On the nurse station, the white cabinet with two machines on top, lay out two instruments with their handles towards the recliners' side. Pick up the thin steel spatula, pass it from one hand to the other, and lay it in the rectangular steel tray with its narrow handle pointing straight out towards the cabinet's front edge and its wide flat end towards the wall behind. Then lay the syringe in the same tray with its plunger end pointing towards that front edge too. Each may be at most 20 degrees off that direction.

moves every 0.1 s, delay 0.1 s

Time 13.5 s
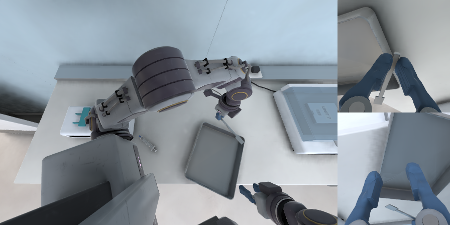C569 R564613227498599516401500487031e536541168 L553622292510599486581500559005e496543278

B480491583
B480491582
B480491580
B481492577
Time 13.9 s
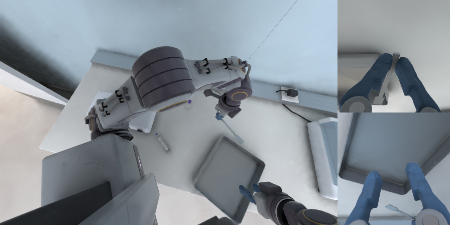C568 R562610226498599516400500492031e532538169 L554619290509599486584500555005e493540279

B482492573
B484493567
B485494561
B487495554
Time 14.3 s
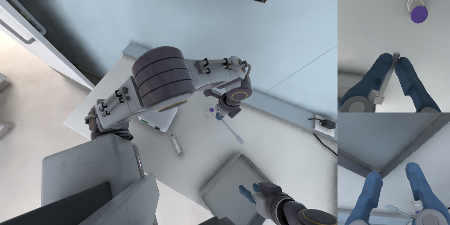C568 R565609226498599516401500489031e536537169 L556618291509599486583500556005e496539278

B489495546
B491496537
B493497529
B495498519
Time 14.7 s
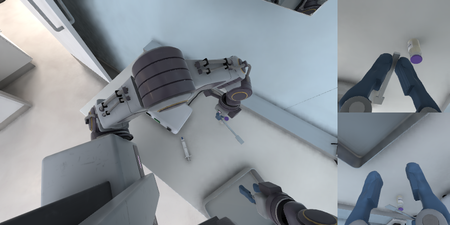C569 R565609226498599516401500489031e536537167 L555619291509599486582500557005e498539278

B497499509
hold
hold
L501500495500502500500
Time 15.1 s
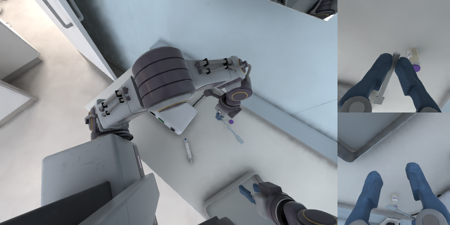C569 R562609226498599516400500490031e532537167 L553618290509599486583500556005e495539278

L502500488500505500500
L504500477500510500500e498498496
L506500466500514500500e498498496
R500501501 L508500455500519500500e499499496
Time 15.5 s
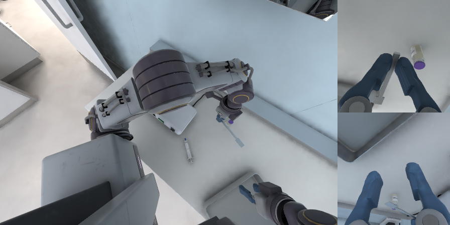C568 R565608228498599516401500490031e536536169 L557618289508599486585500552005e498538279

R500503503 L509500448500522499500e501501494
R499508508 L509500446500523499500e503504493
R498513514 L508500449500521500500e506506491
R497518520 L507500458499518500500e506507492
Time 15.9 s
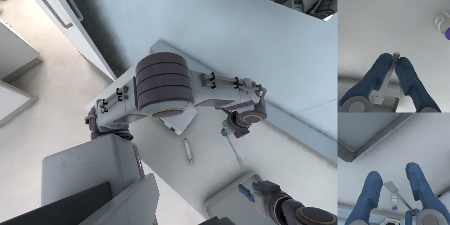C568 R565609228498599516401500489031e536537170 L559618275505599485594500533005e498539277

R497521524 L505500468499514500500e506506494
R498520523 L503500481e503504498
R498515518 L501500491
R499509510
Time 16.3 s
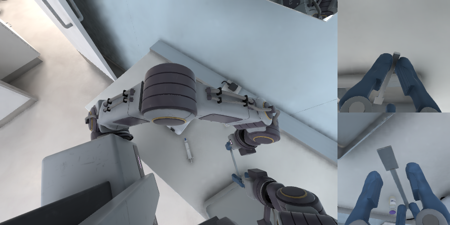C568 R564616236498599516401500489031e539540177 L562618260502599484599500512005e500541275

hold
hold
hold
R500500500500500500469
hold
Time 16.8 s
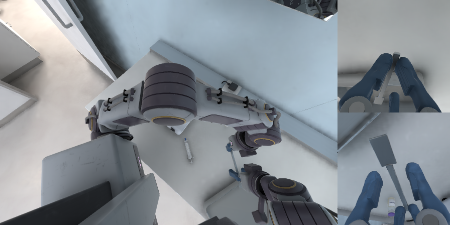C568 R564618239498599516401500490031e540541179 L562618260502599483599500512005e500541275

hold
hold
hold
hold
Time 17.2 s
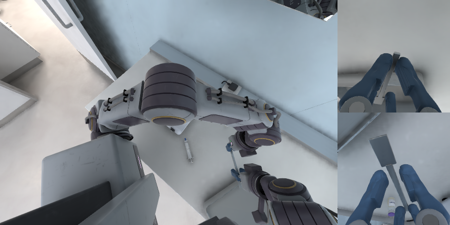C568 R564618239498599516401500490016e540541179 L562618260502599483599500512005e500541275

hold
hold
hold
hold
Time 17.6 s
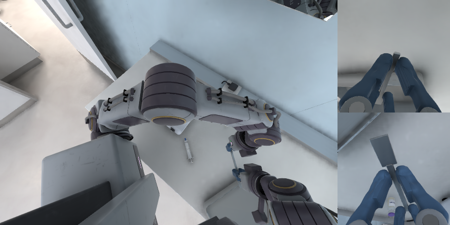C568 R564618239498599516401500490007e540541179 L562618260502599483599500512005e500541275

hold
hold
L500500500500501500511
hold
hold
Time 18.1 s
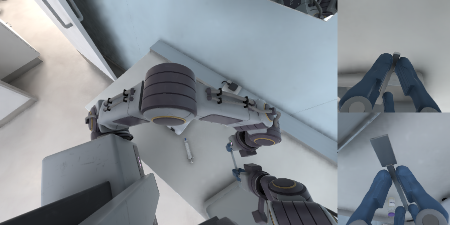C568 R564618239498599516401500490006e540541179 L562618260502599483599500511005e500541275

hold
hold
hold
L500500500500500500517
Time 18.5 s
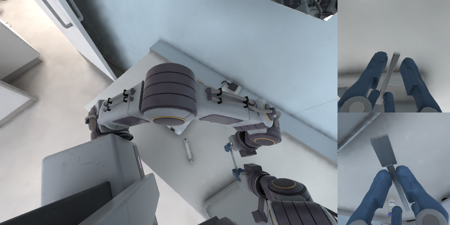C568 R564618239498599516401500490006e540541179 L562618260502599483599500511017e500541275

hold
hold
hold
hold
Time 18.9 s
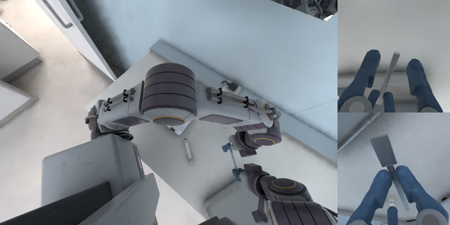C568 R564618239498599516401500490006e540541179 L562618260502599483599500511034e500541275

hold
L500498502
L500495504
L500490511500500500503
L499486521
R501500499500503500500 L499484533500500500505
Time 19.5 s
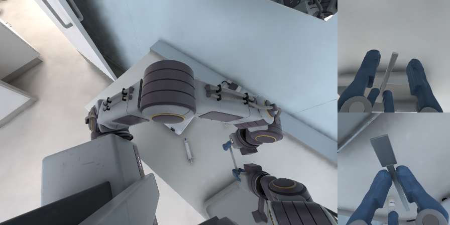C568 R564618239498599516401500490006e540541179 L562616262502599483599500511034e500540275

R502500498500508500500 L499485545
R504501495500517500500 L500489555500500500503
R505502492500526500500 L501493563
R507502489500533500500 L501497565
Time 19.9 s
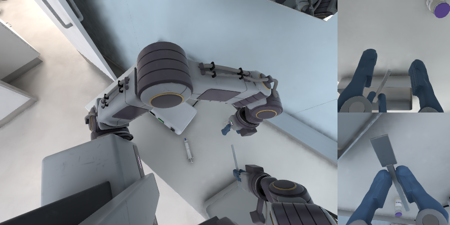C568 R565619238500599516400500502006e540541178 L561611278502599483599500511042e498538282

R507502487500538500500 L502499564
R508502486500541500500 L502500556
R508503485500543500500 L501501545
R508503485499543500500 L500501531
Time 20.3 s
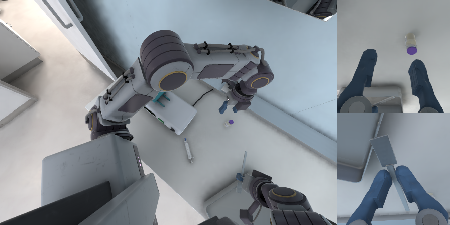C568 R567619233507599515411500546006e541542175 L562610299502598483599500511042e499541292

R508503485499543500500 L500500516501499500500
R508503485499543500500e504505498 L500500506
R508503485500543500500e505506498
R508503485500543500500e505506499
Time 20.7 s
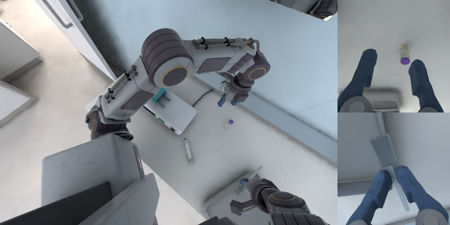C568 R570620228513599509446500584006e542543174 L562610305502599483599500511042e499543296

R508503485500543500500
R508503485500543500500
R508502485500543500500
R508502485499544500500
